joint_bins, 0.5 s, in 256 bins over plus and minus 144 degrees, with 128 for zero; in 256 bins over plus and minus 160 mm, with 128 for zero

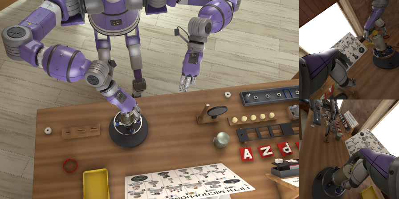R joints 136 34 -104 102 89 -49 23, 540 -9 202, 0 -1 -100, 67 74 -1, 62, tips 15 8 124, 24 85 125, 6 85 125, -10 40 66. L joints 109 81 -65 132 73 -60 35, 473 230 243, 20 -8 -98, -91 35 -21, 46, tips 15 -16 124, 24 -77 125, 6 -77 125, -10 -40 66. Torso joints 404. Base. Camera 988 -22 1147, -45 10 -89, 17 99 3

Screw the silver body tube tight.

127 128 129 127 131 128 122 164 128 128 128 128 128 128 128 128 128 128 128 128 128 128 128 128 128 128 128 124 128 128 128 128 128 128 128 128 128 128 128 128 128 128 128 128
